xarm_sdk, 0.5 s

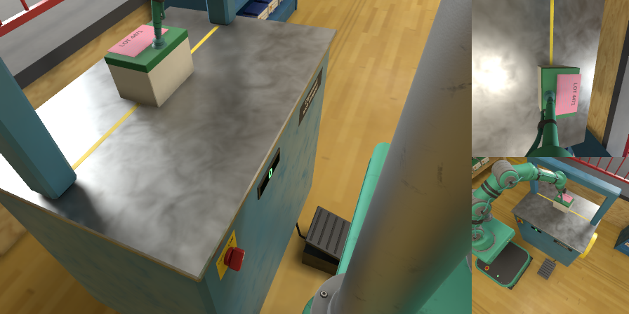R 346 673 881, 8 28 -96, -18 95 26, 40. Camera -189 199 1247, 59 35 -73, 43 -90 -8
arm.set_servo_cartesian([346.3, 673.1, 881.0, 164.8, 7.4, -171.2])
arm.set_gripper_position(850)

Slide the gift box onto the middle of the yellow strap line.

arm.set_servo_cartesian([345.7, 667.2, 892.3, 164.6, 7.5, -171.2])
